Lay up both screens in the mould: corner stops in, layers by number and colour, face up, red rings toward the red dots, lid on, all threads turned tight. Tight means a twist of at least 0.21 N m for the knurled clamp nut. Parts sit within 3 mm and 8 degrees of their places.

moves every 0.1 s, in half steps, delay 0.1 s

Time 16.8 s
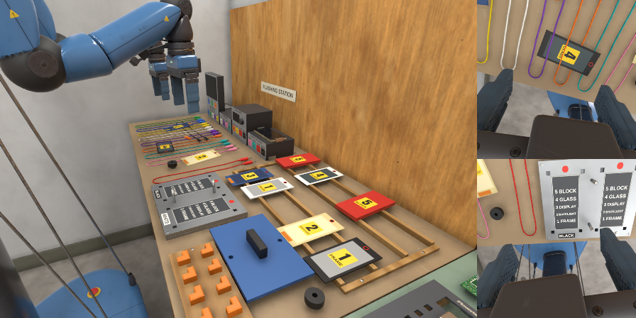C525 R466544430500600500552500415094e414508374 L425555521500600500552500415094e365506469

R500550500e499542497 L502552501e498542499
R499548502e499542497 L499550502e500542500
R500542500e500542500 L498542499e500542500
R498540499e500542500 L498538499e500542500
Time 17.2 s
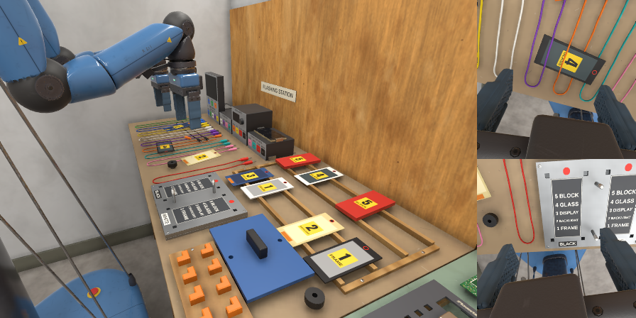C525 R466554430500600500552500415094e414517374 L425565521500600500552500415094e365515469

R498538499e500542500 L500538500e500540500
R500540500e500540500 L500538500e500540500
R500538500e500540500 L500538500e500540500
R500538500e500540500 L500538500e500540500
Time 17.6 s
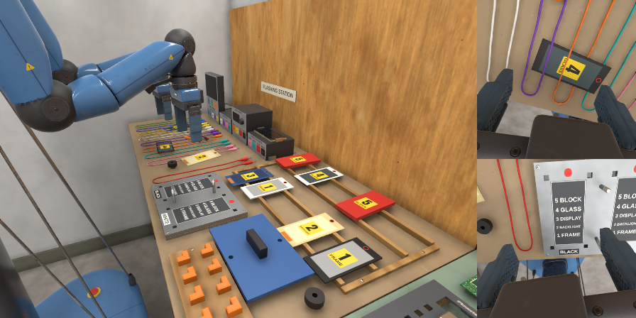C525 R466564430500600500552500415094e414526374 L425575521500600500552500415094e365524469

R500540500e500540500 L500540500e500540500
R500540500e500540500 L500540500e500540500
R500538500e500540500 L501538498e500540500
R500538500e500540500 L500538500e500540500
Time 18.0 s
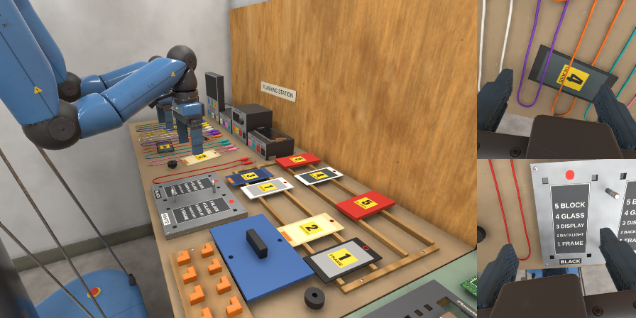C525 R466573430500600500552500415094e414535374 L425584521500600500552500415094e365533469

R500532500e502540501 L500534500e500540500
R500522500e503536503 L500524500e502536501
R500510500e501520503 Le502520501
hold
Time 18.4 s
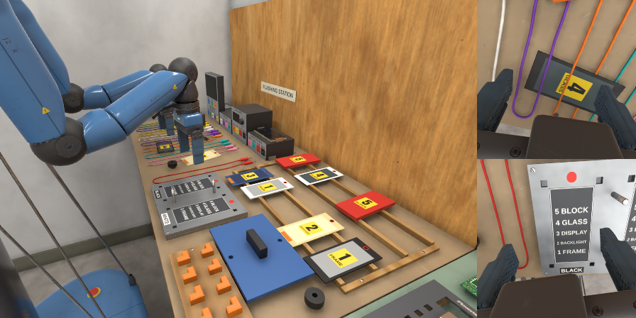C525 R466579430500600500552500415094e414544374 L425590521500600500552500415094e365542469

hold
hold
hold
R503504486500500500460 L498502516500500500484
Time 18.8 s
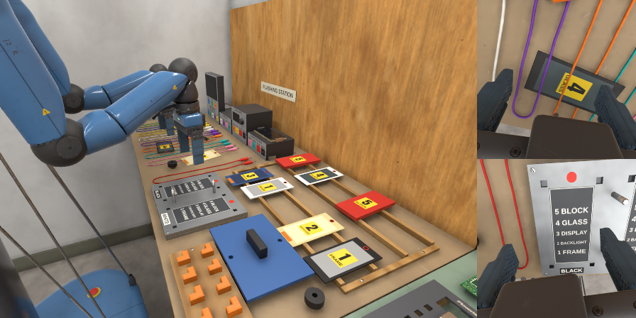C525 R466579430500600500552500415094e415544374 L425590521500600500552500415094e365543469

R509506467500502500460 L496504537500498500500
R515510439500504500460 L493506566500496500500
R520516416500504500460 L492508591500494500500
R525518403500504500460 L490508608500494500500
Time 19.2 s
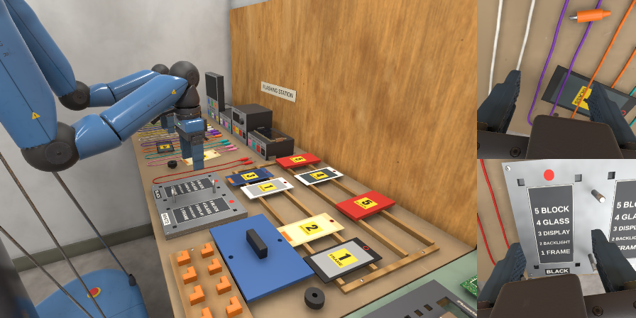C525 R469581420500600500551500414069e413545370 L424591532500600500554500416078e367541474

R526520396500506500473 L489508614500494500500
R527520394498506499500 L491508617502492501500
R527520393498506499500 L491508615502492501500
R527520393 L492510602503494499500
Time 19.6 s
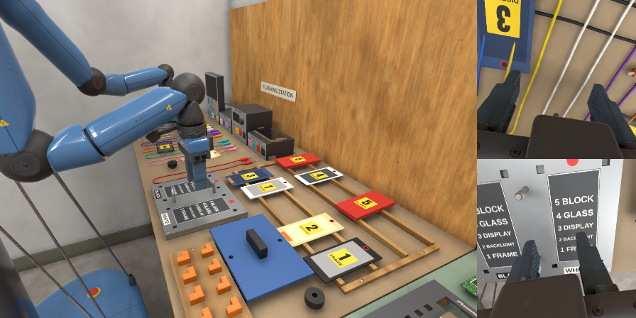C525 R474585400500600501547501412043e406546363 L422593554500600499558500418078e374533490

R527520393498504499500 L492510585503496499500
R527520393498506499500 L494512560500496500500
R528520395498506499500 L498512538
R524520406498504499500 L499508519
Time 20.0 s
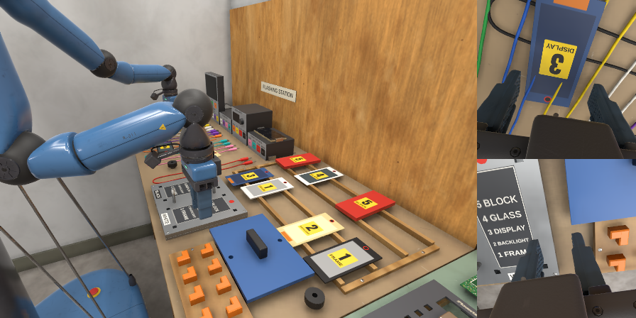C525 R480590374499600501543501410035e403546360 L420596574500600499561499421078e379520507

R519518424498504499500
R515516446
R511514466498502499500
R504510484
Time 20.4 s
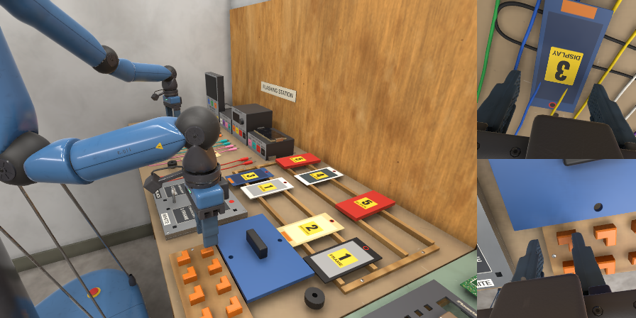C525 R484594359500600501541501409035e405546360 L420597575500600499561500421078e380517510

hold
R500500500
hold
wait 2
L499498497
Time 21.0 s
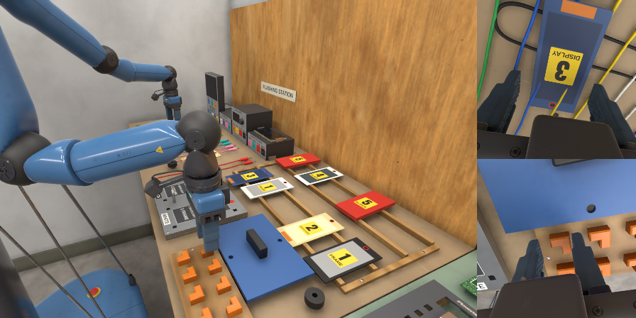C525 R485595358500600500541500409035e406546360 L420597575500600500561500421078e380517510

R499498497
hold
R500500500
hold
R500500500
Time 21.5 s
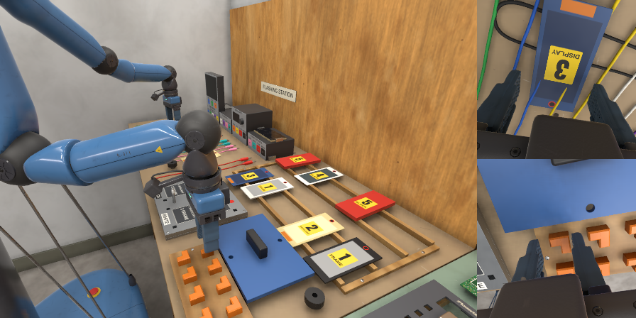C525 R485594358500600500541500409035e406546360 L420597575500600500561500421078e380517509

R499504497
R498514493
R499522491
R498522495
R498516499
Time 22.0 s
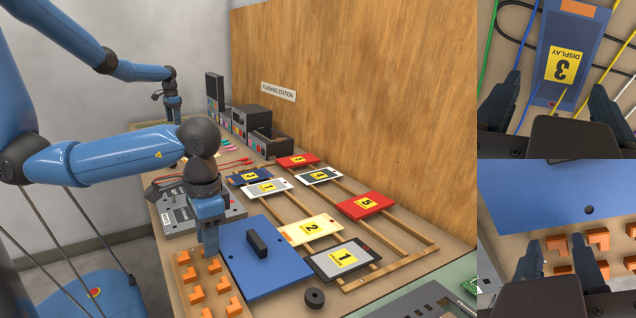C525 R485597357500600500541500409035e405546360 L420597575500600500561500421078e380517509

R500508500
hold
hold
R500498500501500498477
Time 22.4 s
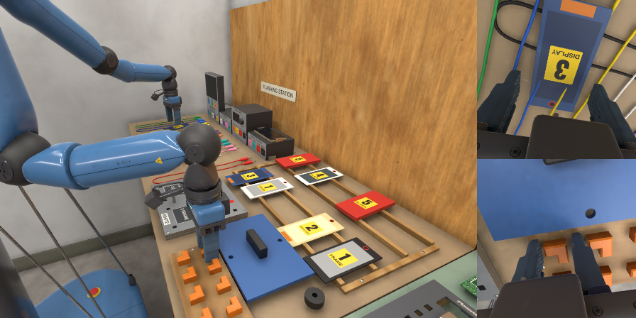C525 R485600356500600500541500409035e405546360 L420597575500600500561500421078e380517509

hold
R498500499
hold
hold
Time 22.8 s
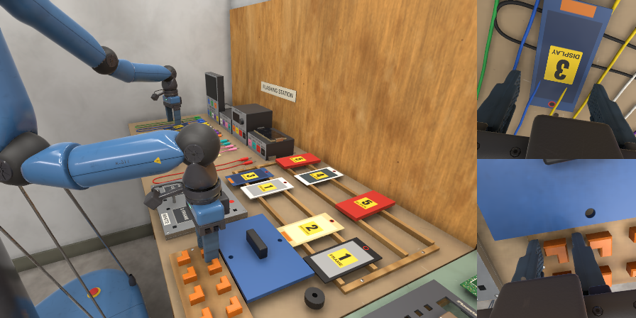C525 R484599356500600500541500409035e404546360 L420597575500600500561500421078e380517509

hold
hold
hold
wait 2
R500484500
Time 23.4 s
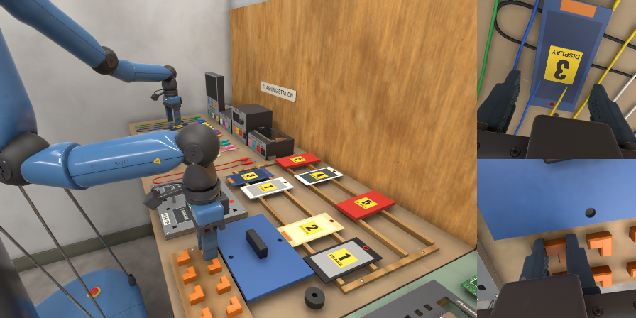C525 R484599356500600500541500409023e404546360 L420597575500600500561500421078e380517509

R502470505
R510460530
R519458557
R526472581
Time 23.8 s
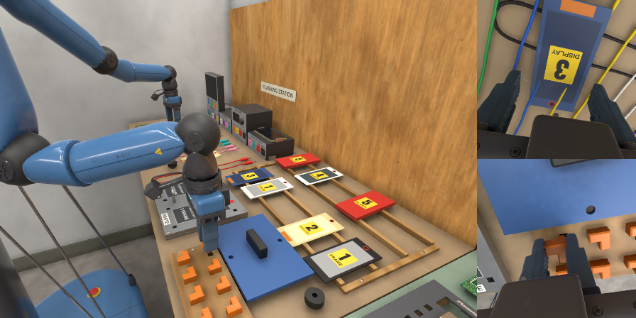C525 R485594359501600500541500409023e406546360 L420597575500600500561500421078e380517509

R531492596
R531506600
R531512596
R526512577
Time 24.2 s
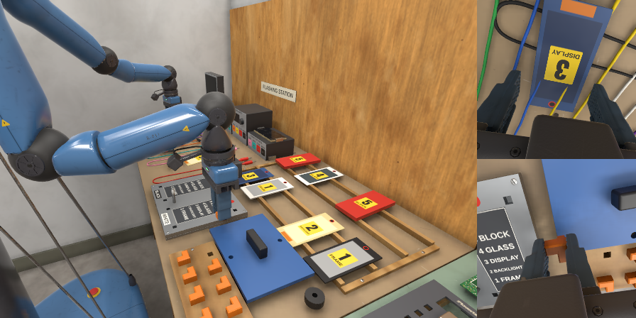C525 R492591379500600500541499409023e414546363 L420597575500600500561500421078e380517509

R519512557
R511516539
R506516524500500500500
R505510510
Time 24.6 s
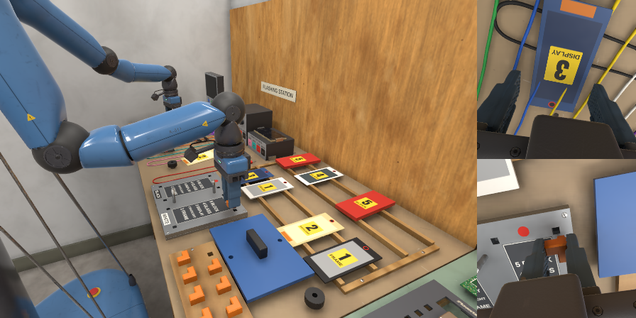C525 R496594393500600500541500409023e421544367 L420597575500600500561500421078e380517509

R501504503
hold
hold
R500504496
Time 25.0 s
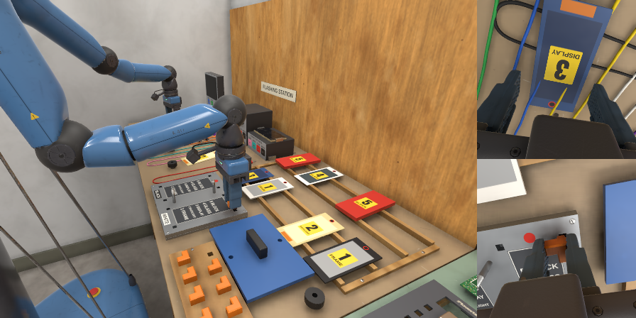C525 R497596394500600500541500409023e421544367 L420597575500600500561500421078e380517509

R498512493
R500516496
R500514500
R498512499
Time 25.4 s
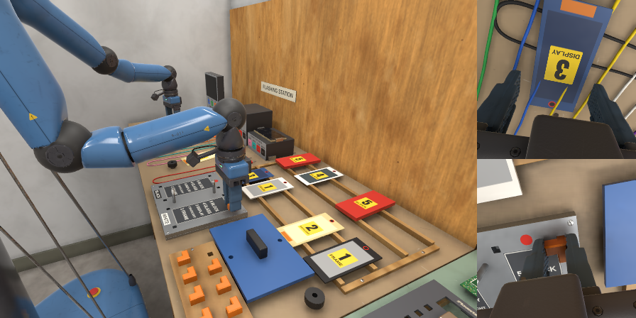C525 R496597393500600500541500409023e421544367 L420597575500600500561500421078e380517509

hold
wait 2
R499500497500500500510
R499500497500500500509
hold
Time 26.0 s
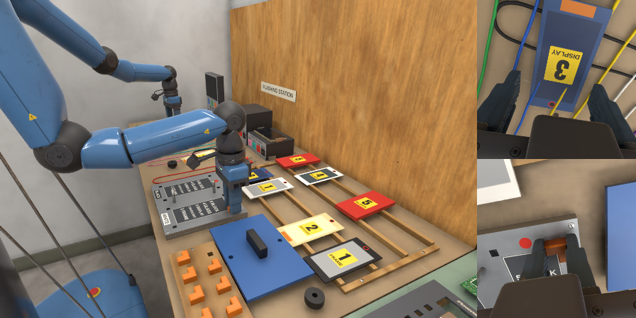C525 R496599393501600500541500409023e421544367 L420597575500600500561500421078e380517509

hold
hold
R500498500
hold
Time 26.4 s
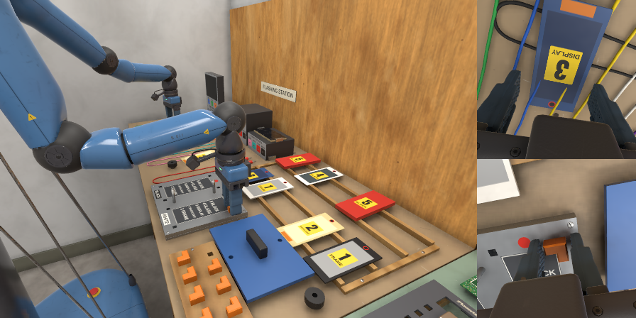C525 R496599393500600500541500409032e421544367 L420597575500600500561500421078e380517509

hold
hold
R500486500
R501470498
R498448482
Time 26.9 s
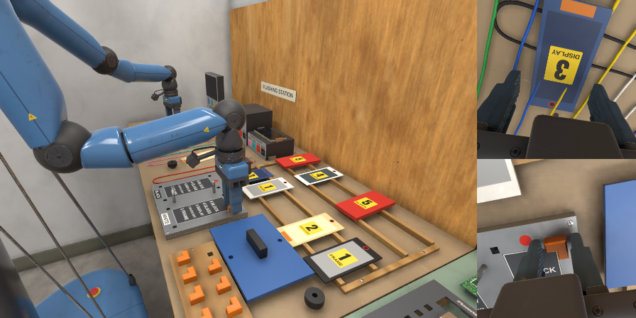C525 R496598393501600500541500409032e421544367 L420597575500600500561500421078e380517509

R498438461500500500503
R497462426
R495492397
R494508384 L501498498
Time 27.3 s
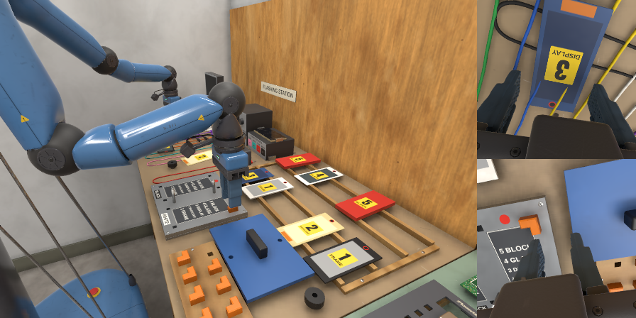C525 R496587384501600500541500409032e420545365 L420597575500600499561500421078e380517509

R495512382
R496514385
R495514386
R496514391
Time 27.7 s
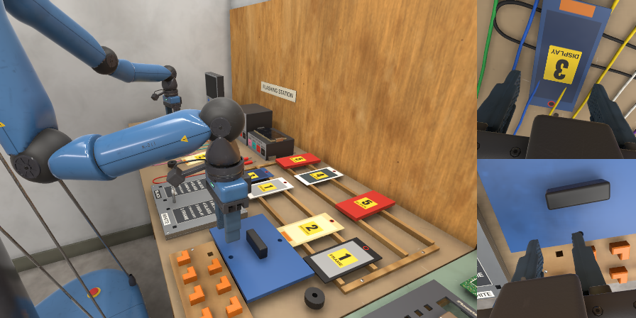C525 R495590356500600501541500409035e416545360 L420597575500600500561500421078e380517509

R496516400
R496516428
R497516458
R501510481
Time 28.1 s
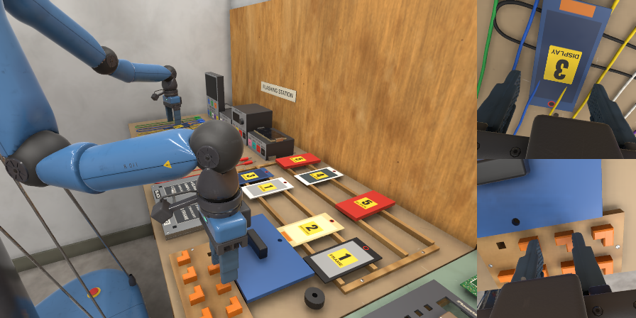C525 R494593337500600501541500409035e417545356 L420597575500600500561500421078e380517509

hold
hold
hold
R499510497
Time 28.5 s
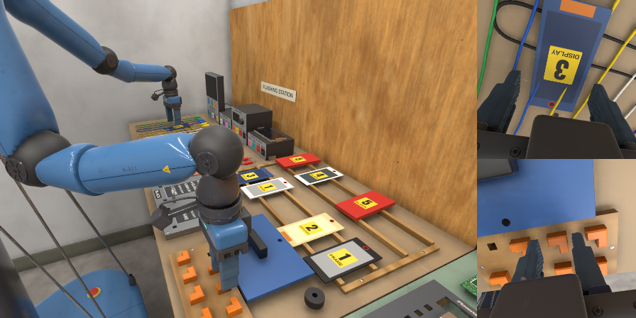C525 R494594336500600500541500409035e417545356 L420597575500600500561500421078e380517509

R497520497
R497522497
R498520499
R500512500
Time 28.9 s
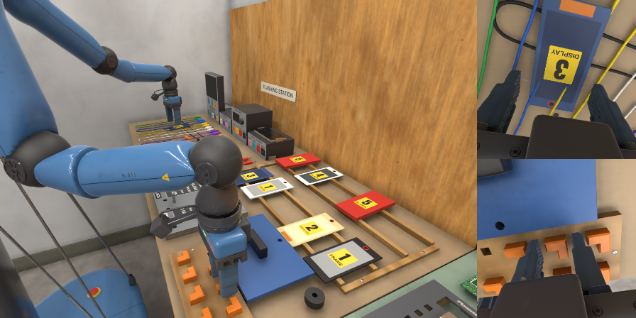C525 R494598335500600500541500409035e416545356 L420597575500600500561500421078e380517509

hold
hold
R500500500500500500477
hold
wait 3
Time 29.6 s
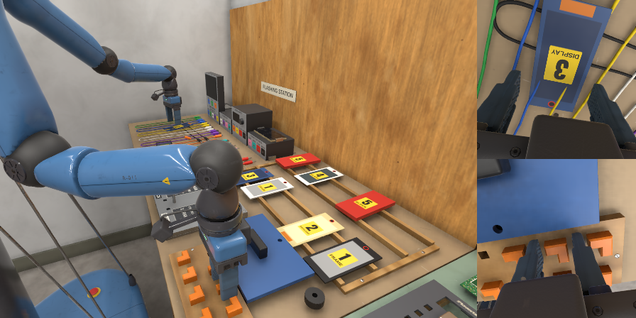C525 R494599335500600500541500409035e416545356 L420597575500600500561500421078e380517509

hold
hold
hold
R500484500
R498468506500498500500
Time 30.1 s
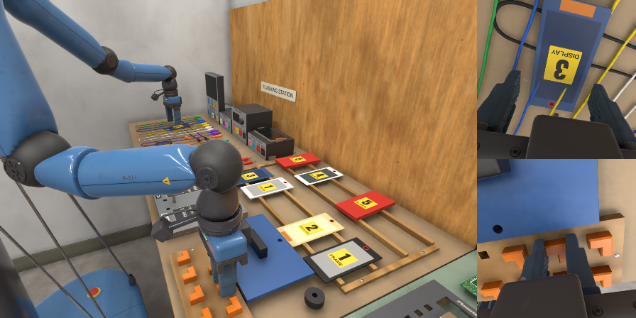C525 R494599335500600500541500409023e416545356 L420597575500600500561500421078e380517509

R497460535500478500500
R496460571499456502500
R493474600499440502500
R492490617502430501500
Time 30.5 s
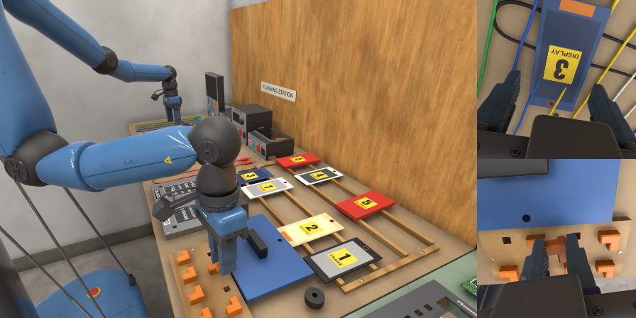C525 R493591343500600499556499417023e415545358 L420597575500600500561500421078e380517509

R492498624502424501500
R491502626502422501500
R490504625502424501500
R491502626502424501500
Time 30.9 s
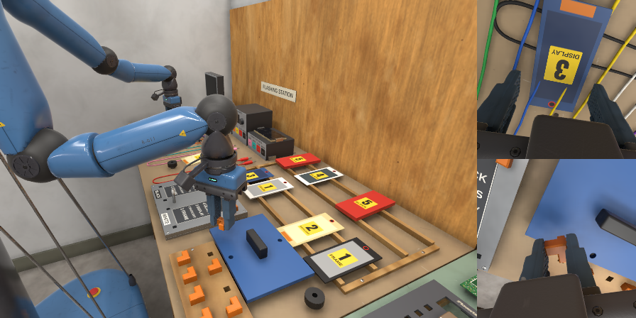C525 R492590370500600499592500460023e413546361 L420597575500600500561500421078e380517509

R492502624502424501500
R492504617502428501500
R493510598503440499500
R496514576503454499500
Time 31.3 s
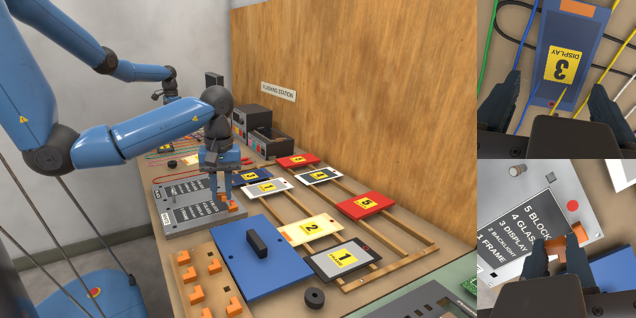C525 R489591397500600499599501515023e417545367 L420597575500600500561500421078e380517509

R497518551502470501500
R499520530502482501500
R499514513
hold
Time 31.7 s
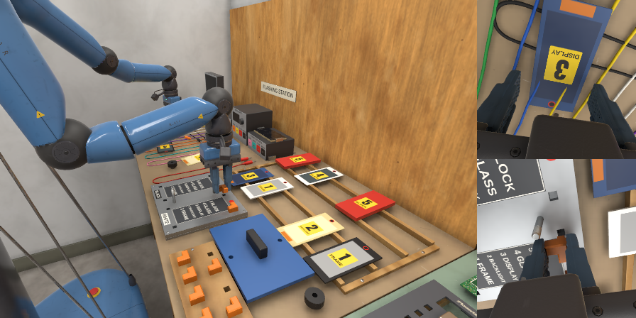C525 R489595409500600500592500540023e420544370 L420597575500600500561500421078e380517509

hold
hold
R499506497500498500500
R499514497
R499516497
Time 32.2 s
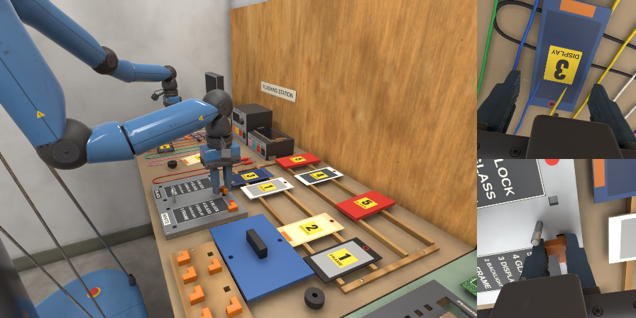C525 R489596409500600500591500541023e420544370 L420597575500600500561500421078e380517509

R498514499
R498510499
hold
hold
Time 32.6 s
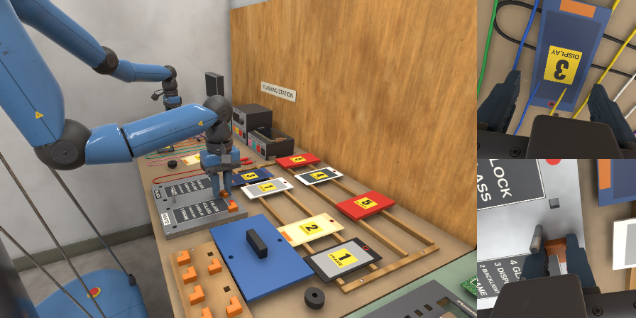C525 R489599409500600500591500541023e419544370 L420597575500600500561500421078e380517509

R498500499498500499510
R498500499498500499509
hold
hold
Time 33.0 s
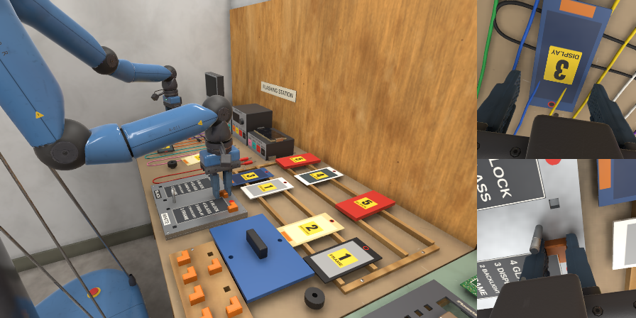C525 R489599409500600500591500541029e419544370 L420597575500600500561500421078e380517509

hold
hold
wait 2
R500486500
R500470494
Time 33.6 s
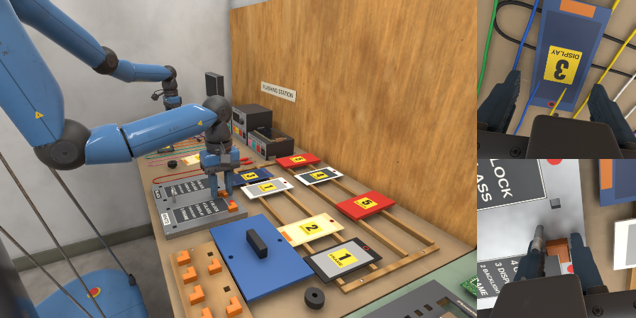C525 R489599409500600500591500541032e419544370 L420597575500600500561500421078e380517509

R501456466
R499450433500500500503
R499464405
R498486385
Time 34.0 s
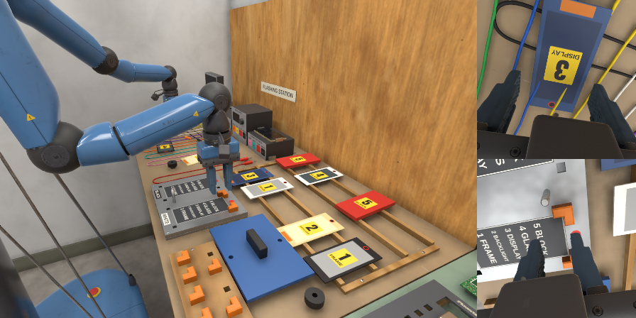C525 R489589399501600500591499541034e417545368 L420597575500600499561500421078e380517509

R498500379
R499506377
R499508377
R498508379
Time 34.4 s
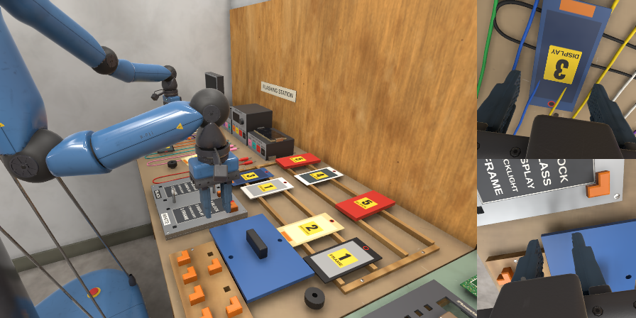C525 R488589372500600500591500541035e411546362 L420597575500600500561500421078e380517509

R499508377
R499506377
R499506377
R499508377
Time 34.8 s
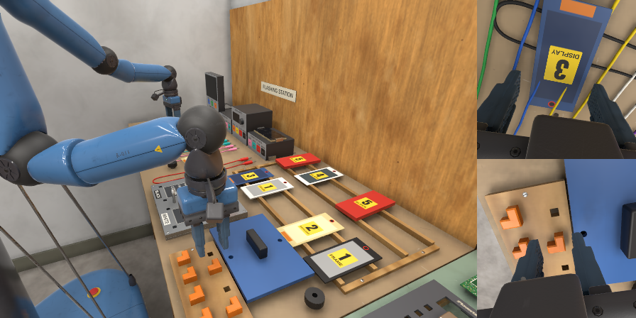C525 R488590349500600501591499541035e410546359 L420597575500600499561500421078e380517509

R499510388
R501510406
R501512432
R500512457
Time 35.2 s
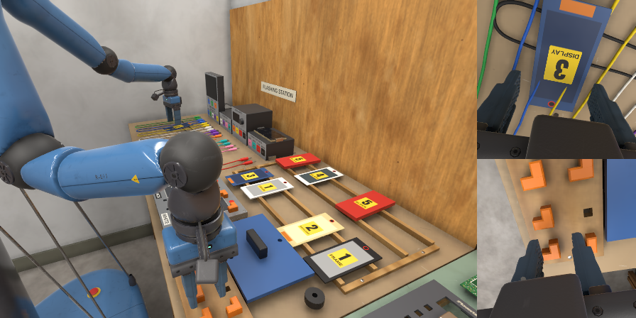C525 R487593323500600501591500541035e414545355 L420597575500600500561500421078e380517509

R500508478
R500502494
hold
hold
R498508499500502500500
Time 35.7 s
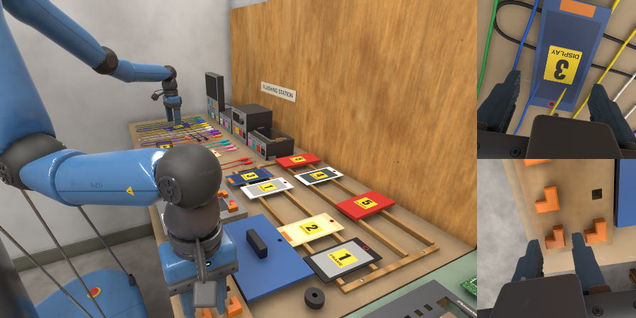C525 R487594319500600500591500541035e416545353 L420597575500600500561500421078e380517509

R496518499
R496522499
R498520499
R500514500
